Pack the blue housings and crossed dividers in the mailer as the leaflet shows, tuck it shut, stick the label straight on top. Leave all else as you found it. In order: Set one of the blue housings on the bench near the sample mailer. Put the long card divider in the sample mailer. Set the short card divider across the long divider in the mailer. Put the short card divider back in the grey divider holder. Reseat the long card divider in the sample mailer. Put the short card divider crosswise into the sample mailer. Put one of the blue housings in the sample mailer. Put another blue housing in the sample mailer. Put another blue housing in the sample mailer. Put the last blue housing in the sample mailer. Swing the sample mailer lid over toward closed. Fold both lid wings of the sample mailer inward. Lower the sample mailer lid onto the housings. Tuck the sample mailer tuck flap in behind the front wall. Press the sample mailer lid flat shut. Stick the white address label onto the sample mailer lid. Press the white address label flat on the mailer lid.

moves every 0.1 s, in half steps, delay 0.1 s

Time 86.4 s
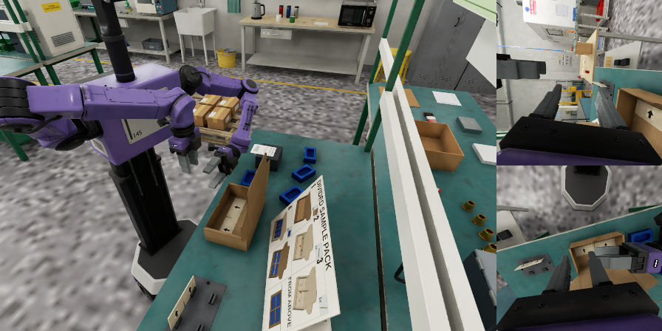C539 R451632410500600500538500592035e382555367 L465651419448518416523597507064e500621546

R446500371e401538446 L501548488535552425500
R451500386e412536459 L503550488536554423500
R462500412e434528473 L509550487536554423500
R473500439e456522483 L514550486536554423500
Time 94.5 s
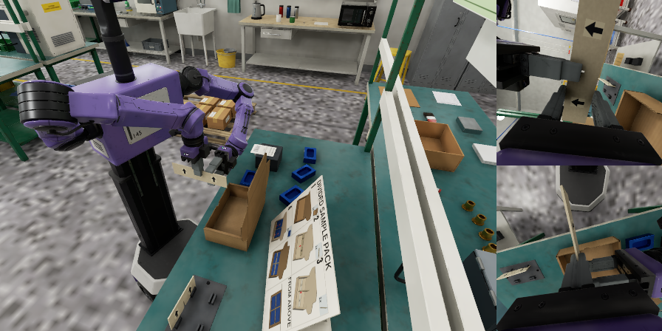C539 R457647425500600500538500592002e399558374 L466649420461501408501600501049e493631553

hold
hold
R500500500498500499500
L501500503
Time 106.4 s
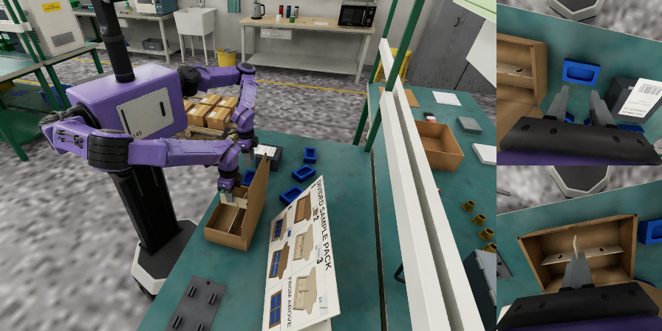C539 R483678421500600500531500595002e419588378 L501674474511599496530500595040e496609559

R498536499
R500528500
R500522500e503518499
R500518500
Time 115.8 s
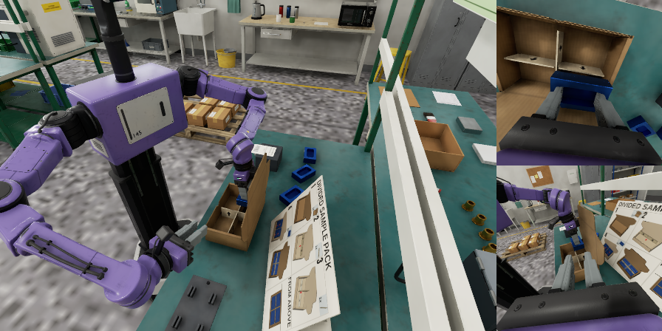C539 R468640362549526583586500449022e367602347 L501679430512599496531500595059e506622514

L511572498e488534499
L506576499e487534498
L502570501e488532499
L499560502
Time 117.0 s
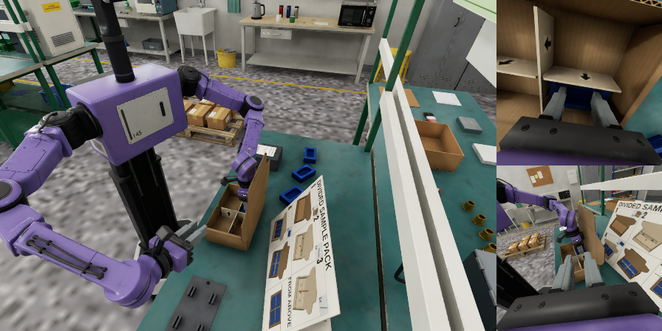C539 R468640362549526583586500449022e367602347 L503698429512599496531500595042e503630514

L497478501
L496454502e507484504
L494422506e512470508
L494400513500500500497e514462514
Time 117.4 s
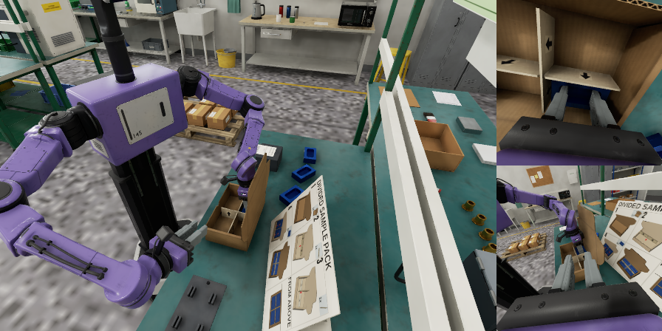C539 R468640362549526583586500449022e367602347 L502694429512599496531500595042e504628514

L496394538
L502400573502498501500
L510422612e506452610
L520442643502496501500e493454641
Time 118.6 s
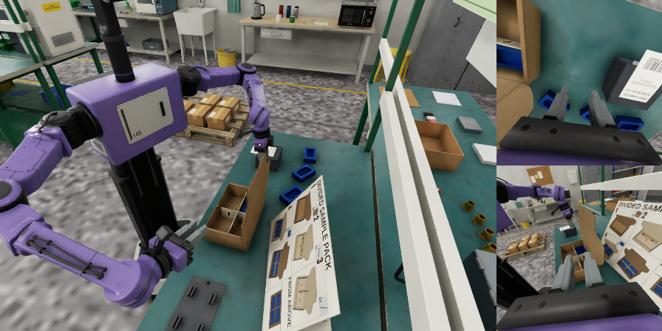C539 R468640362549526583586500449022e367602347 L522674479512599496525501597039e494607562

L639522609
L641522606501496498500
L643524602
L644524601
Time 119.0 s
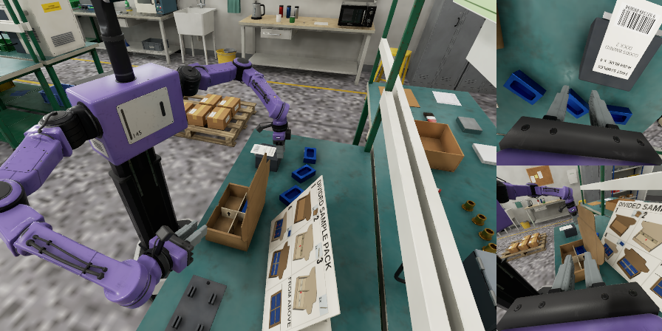C539 R468640362549526583586500449022e367602347 L542677495511599497524501597039e491605565

L646524599501498498500e518516476
L645524596e521526468
L633522588
L615520576
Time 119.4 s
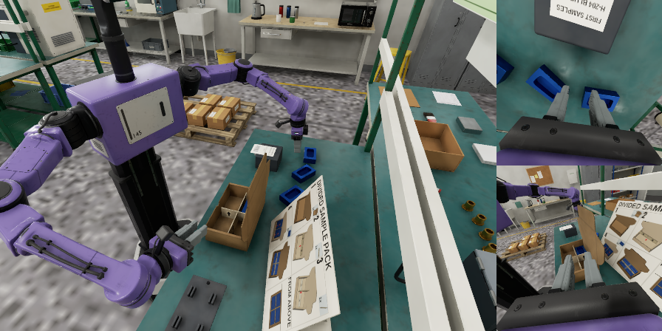C539 R468640362549526583586500449022e367602347 L564681510511599497523500597039e494608561

L586516559499498497500
L558512539
L533506522
L516502508
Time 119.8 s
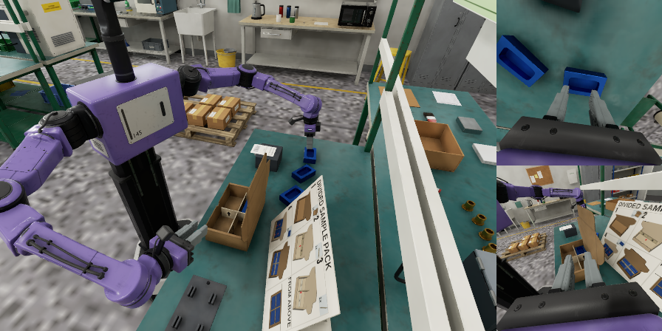C539 R468640362549526583586500449022e367602347 L577683519512599497522501597039e497611556

hold
hold
hold
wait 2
L500516500
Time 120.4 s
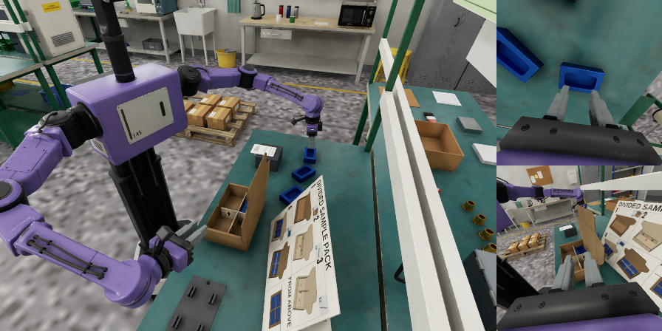C539 R468640362549526583586500449022e367602347 L579684520513599497522500598039e498611556

L500532500
L500550500501500503500
L500558500
L499560502
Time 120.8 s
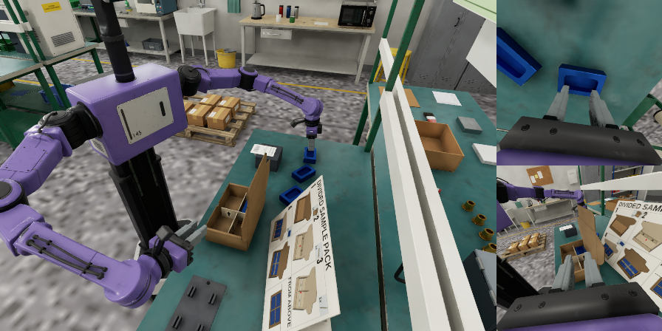C539 R468640362549526583586500449022e367602347 L579689520512599497522500598039e499613554

L500556500
L500546500
L499534502
L498522499
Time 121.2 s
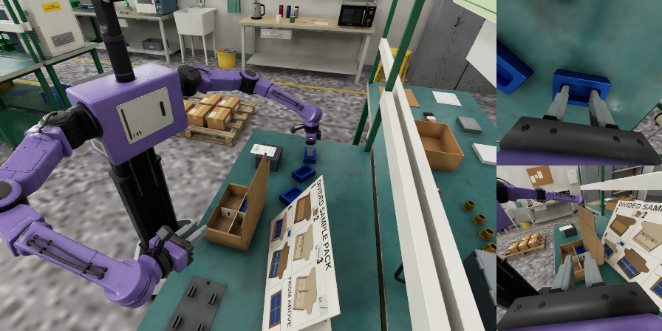C539 R468640362549526583586500449022e367602347 L579697520511599497522500598039e499615552

L500510500501498498530
hold
L500500500
hold
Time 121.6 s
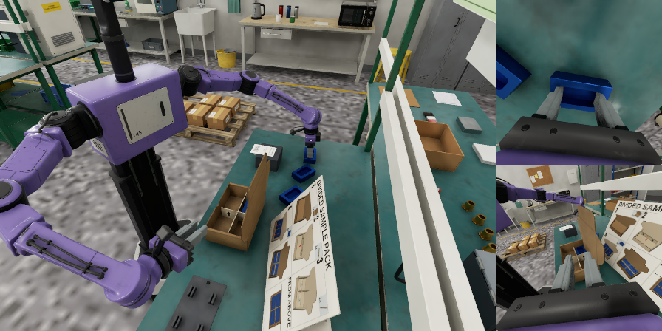C539 R468640362549526583586500449022e367602347 L579698520512599498521500598060e499616551

L500496500
L500480500
L498458499
L495430497e491480525
L484412492
L462400477
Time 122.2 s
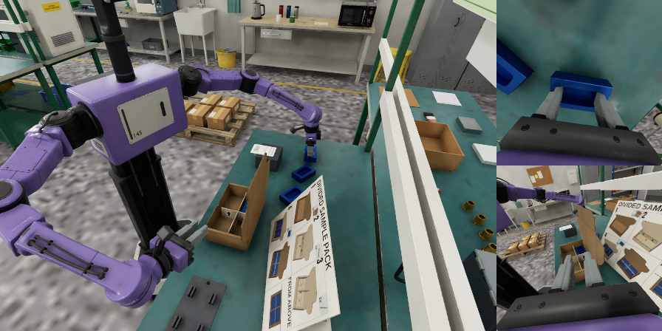C539 R468640362549526583586500449022e367602347 L579693519512599498521500598060e498613554

L438394464
L413390450
L396390440
L386390434499500502500
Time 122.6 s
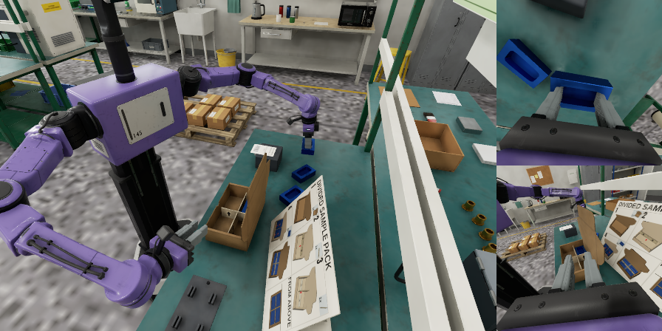C539 R468640362549526583586500450022e367602347 L570678514512599498521500598060e494606562

L384394428
L382400421
L381406416
L381412409500502500500
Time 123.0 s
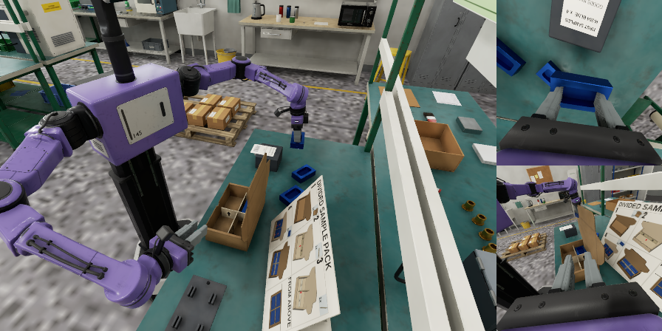C539 R468640362549526583586500450022e367602347 L553662504512599497521500598060e490602567

L379420403
L379426396500504500500
L380434392499504502500
L380440387
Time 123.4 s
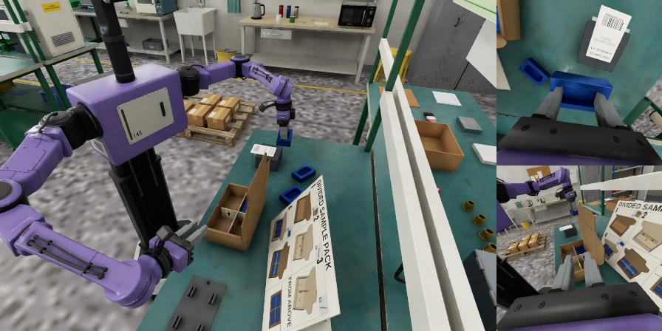C539 R468640362549526583586500450022e367602347 L535650489512599497522500598060e492601565

L381446383499504502500
L382456378500506500500
L385466373
L391482368500506500500
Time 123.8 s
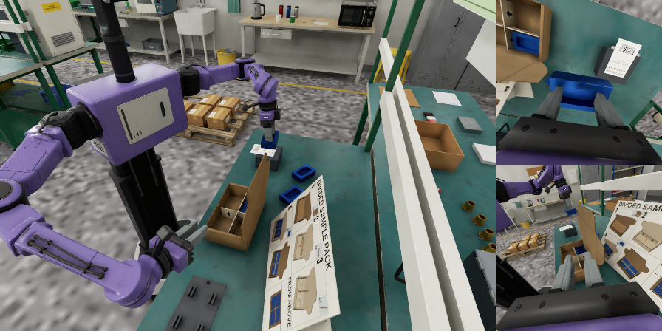C539 R468640362549526583586500450022e367602347 L518643472512599497524500597060e500601554

L399496363
Re500500500 L409516358500506500500e547538346
L419536355e536552341
L430558355499506502500e520566343
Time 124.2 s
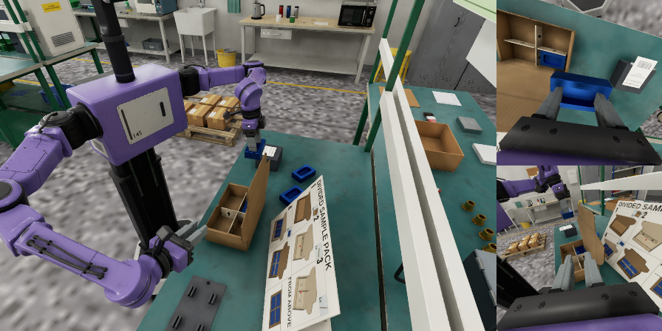C539 R468640362549526583586500449022e367602347 L503643452512599498526499596060e508603532

L444574357e505562352
L455588362e492560363
L464598366497504501500e480568371
L472606369e469568376
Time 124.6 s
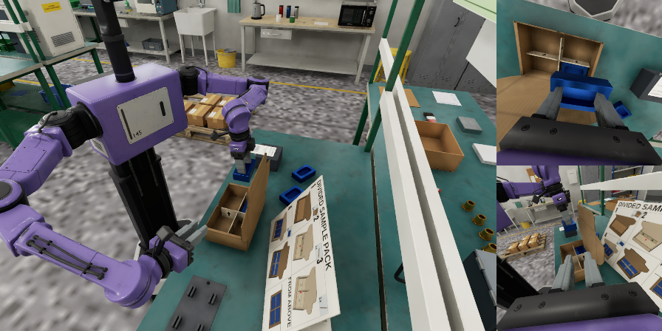C539 R468640362549526583586500449022e367602347 L495654430511599497528499596060e508612510

L477606372498504499500e459568384
L479600383e454562395
L483586400498504499500
L485564425
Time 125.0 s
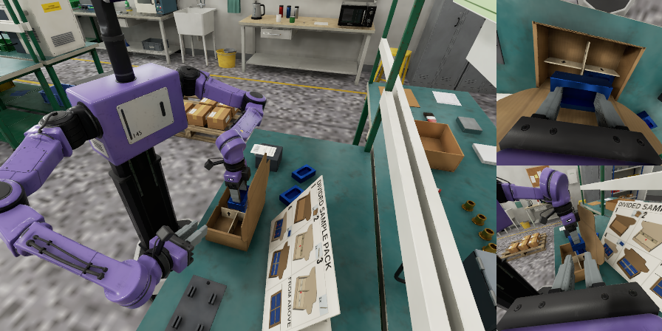C539 R468640362549526583586500449022e367602347 L492669411511599497530499595060e502621493

L490544450
L494524472
hold
hold
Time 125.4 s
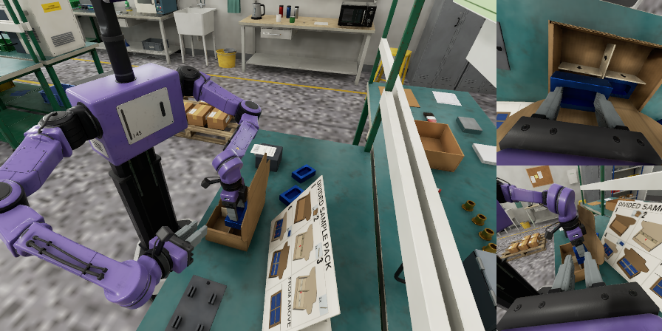C539 R468640362549526583586500449022e367602347 L490677403511599497531500595060e499624488

hold
hold
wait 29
L511510498
L522522496
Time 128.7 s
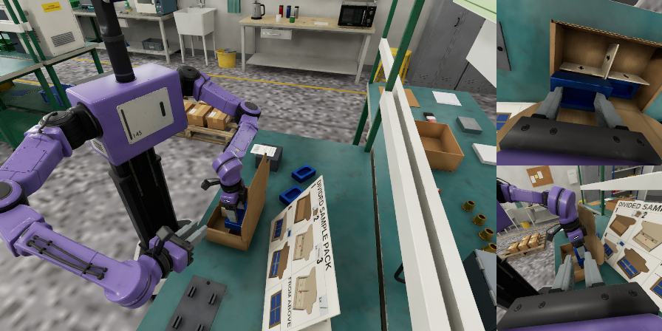C539 R468640362549526583586500449022e367602347 L490677403511599496531500595060e499624488

L525544495e489524498
L519560496e487530498
L508572498e484536499
L503576499e484534499
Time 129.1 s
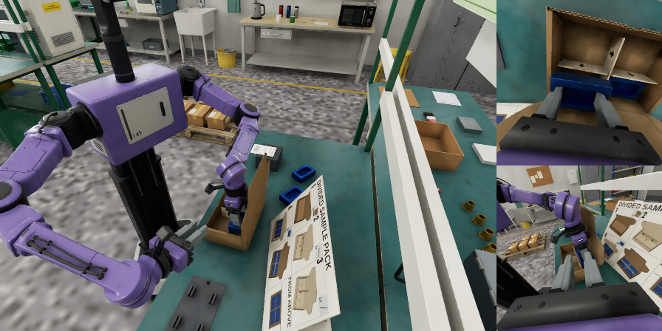C539 R468640362549526583586500449022e367602347 L494684402511599496531500595060e497628487

L500570500e484532499
L499560502
L499546502
L499534502
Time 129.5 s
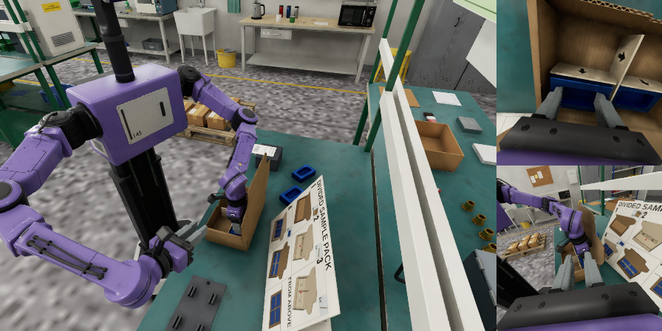C539 R468640362549526583586500449022e367602347 L494694402511599496531500595060e495632487

hold
L498508499498500499490
L500502500500500500490
L500500500500500500490
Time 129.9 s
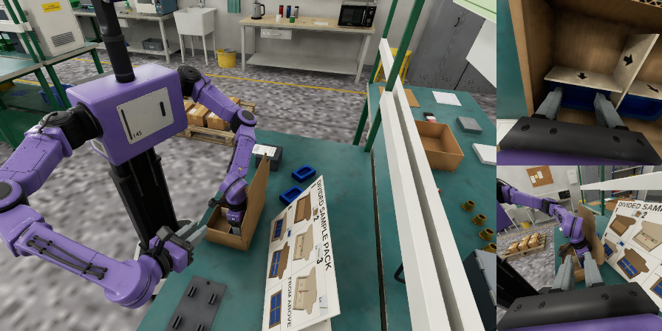C539 R468640362549526583586500449022e367602347 L494698402512599496531500595049e495633487

L500502500500500500493
L500498500
L499480502
L496456502e509486504
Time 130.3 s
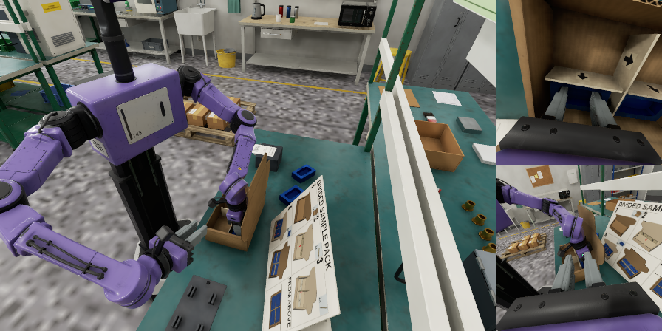C539 R468640362549526583586500449022e367602347 L494698402512599496531500595043e495633487

L495424504e517474504
L492402509e522464507
L492390531500502500497e532456524
L492390555502506501500e540454548
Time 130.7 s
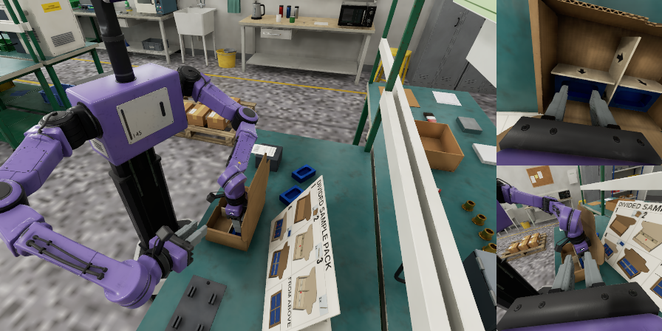C539 R468640362549526583586500449022e367602347 L493687402512599496531501595043e498628489

L493400594502512501500e548454580
L495414624502516501500e548460609
L502424645502520501500e544462632
L510432655503520499500e534464647
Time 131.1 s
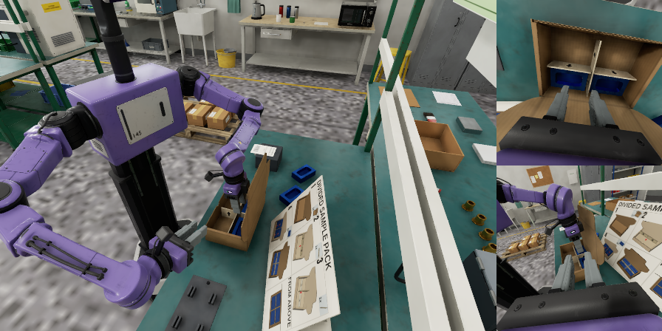C539 R468640362549526583586500450022e367602347 L492672415512599495536501593040e505622503

L528436657503522499500e521464656
L544440654503522499500e508462659
L565446649502524501500e494460661
L580454644503524502500e480462657
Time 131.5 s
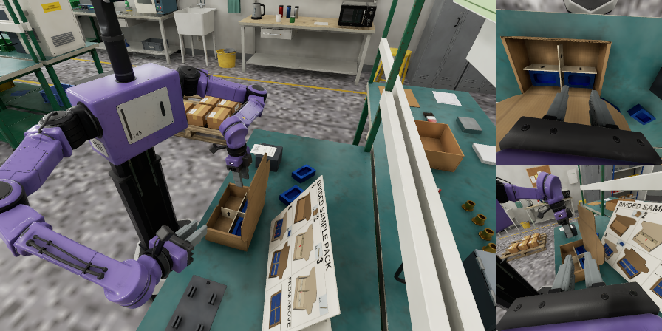C539 R468640362549526583586500450022e367602347 L496662438511599493547501589040e507617527

L597464636503526502500e468466649
L610476628503526499500e459470634
L622494617503526499500
L631514606503524499500
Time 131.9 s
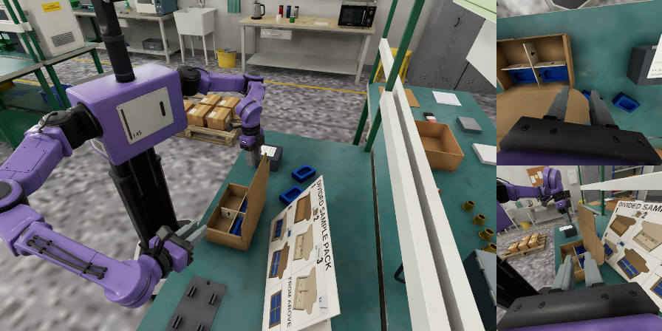C539 R468640362549526583586500449022e367602347 L510657458510599492558501582040e502612548

L637534593503524499500
L642550580500522500500
L640568567500522500500
L640578557501522498500e498524496
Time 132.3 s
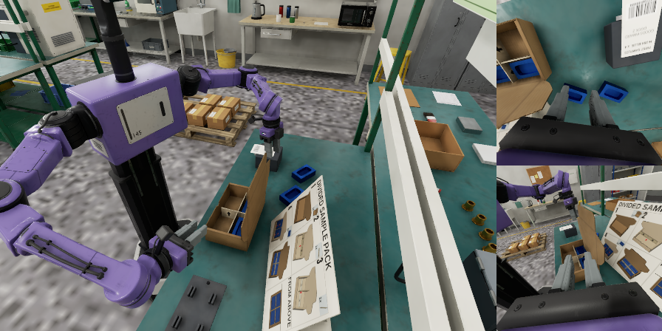C539 R468640362549526583586500449022e367602347 L530662472508599492568501574040e498610556

L638588549501520498500
L636590545499520497500
L625584540499518497500
L608574533499516497500
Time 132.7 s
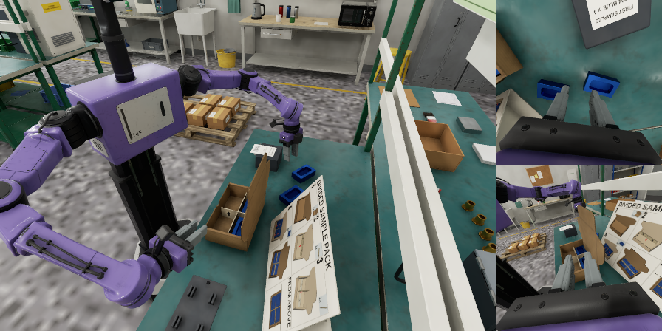C539 R468640362549526583586500449022e367602347 L551674479507599491575501566040e499615552

L582556525
L554540517499508497500
L531522508
hold
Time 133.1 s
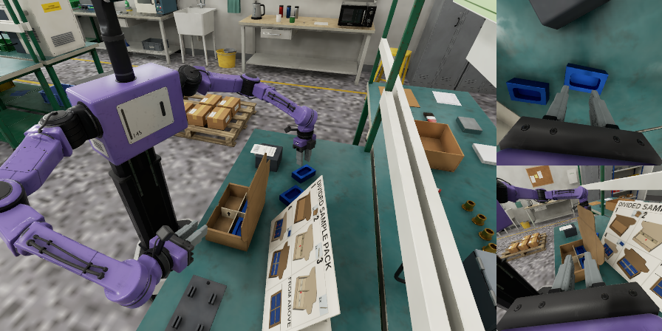C539 R468640362549526583586500449022e367602347 L564683483507599490579500561040e501618547

hold
hold
hold
L500516500
L502532501e500516493
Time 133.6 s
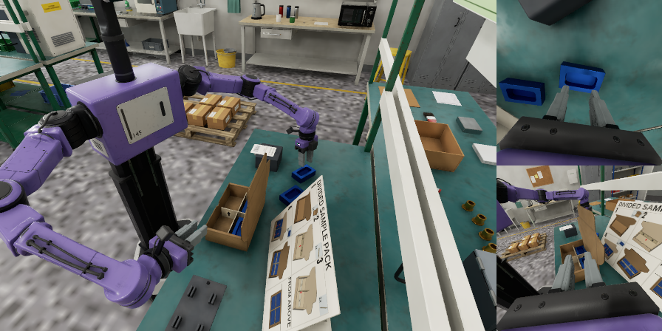C539 R468640362549526583586500449022e367602347 L565684483508599490580500561040e501618547

L502550501e497526491
L503558502e499526487
L502560501e499524487
L501556503
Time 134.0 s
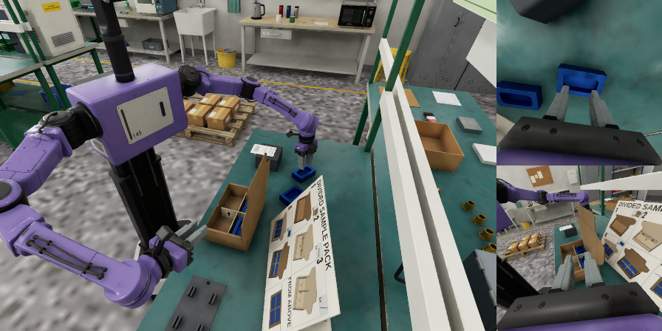C539 R468640362549526583586500449022e367602347 L565691484507599490580500561040e501622545

L499546502
L499534502
L500522500
L500512500500500500530
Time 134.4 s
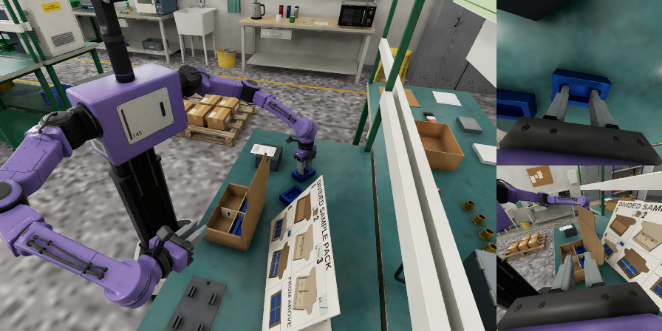C539 R468640362549526583586500449022e367602347 L565698484508599490580500561040e500624544

hold
hold
hold
L500498500
L500480500
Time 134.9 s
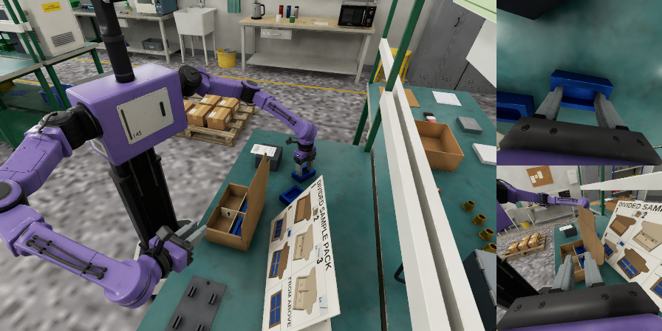C539 R468640362549526583586500449022e367602347 L565698484508599490580500561060e500624544

L498456499
L494428498
L485408497500498500500e498470525
L460392495500494500500
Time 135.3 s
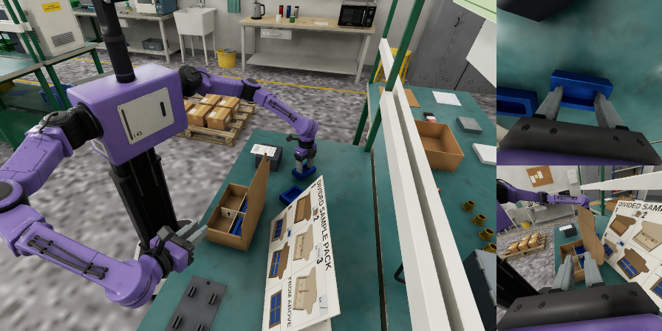C539 R468640362549526583586500450022e367602347 L565691484507599490579500561060e501621546

L435382493500490500500
L413374490500486500500
L398368487500482500500
L387368485500480500500
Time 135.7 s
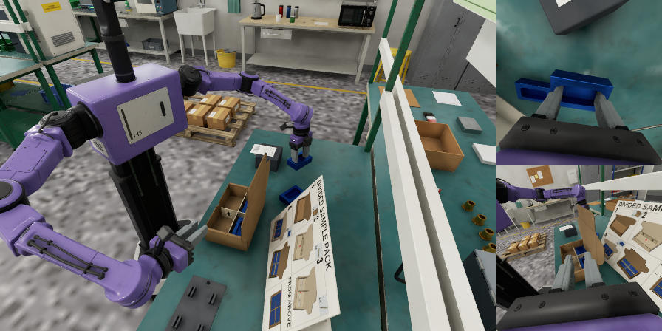C539 R468640362549526583586500450022e367602347 L554673482508599491576500566060e498613554

L381368481500480500500
L376374473502478501500e488466526
L373382464501478503500e497478508
L368396449501476503500
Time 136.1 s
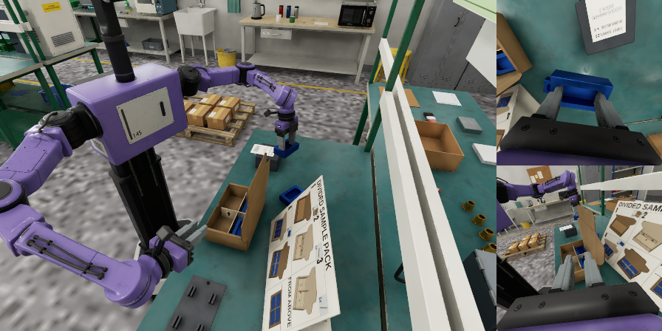C539 R468640362549526583586500450022e367602347 L536654479509599492568500574060e496607559

L368414432500474500500
L368442413500472500500
L371472398500472500500e546510416
L375508388500472500500e549524393
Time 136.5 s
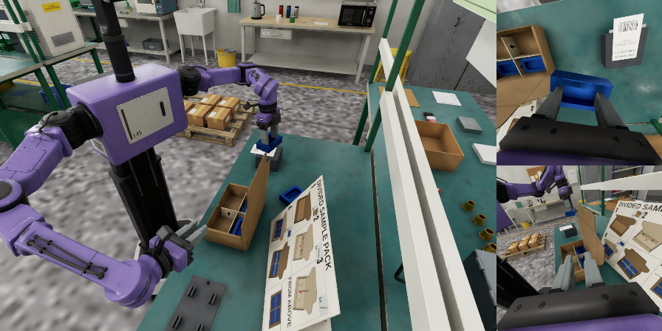C539 R468640362549526583586500450022e367602347 L517644468510599493557500582060e500606553

L382540385500472500500
L390570391500474500500
L399592399499474502500e524548388
L408610408499476502500e512562395
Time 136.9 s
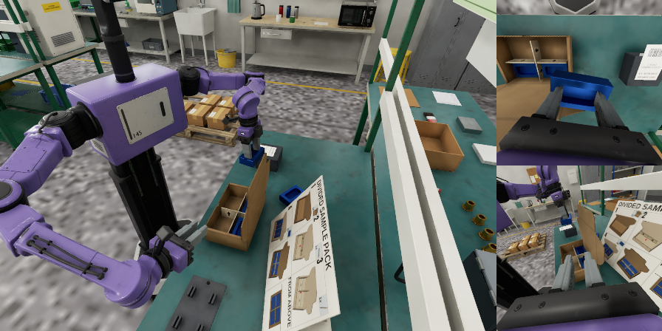C539 R468640362549526583586500449022e367602347 L500652451511599496545499590060e507611535

L415620415497478501500e501568400
L426618424497480501500e494568412
L435606435498484499500e489560423
L452580454498488499500e487546443
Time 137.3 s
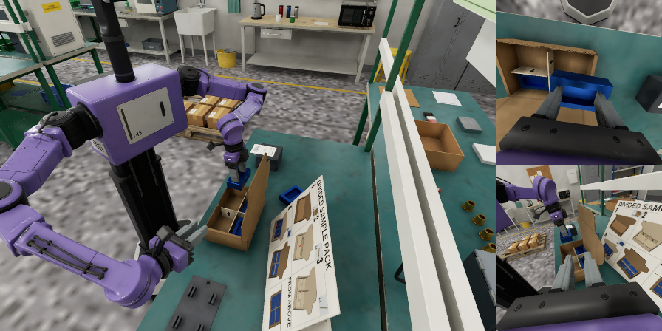C539 R468640362549526583586500449022e367602347 L489670439511599496534499594060e507621521

L466554468e489532462
L481530482499496502500
L491514492499498502500
hold
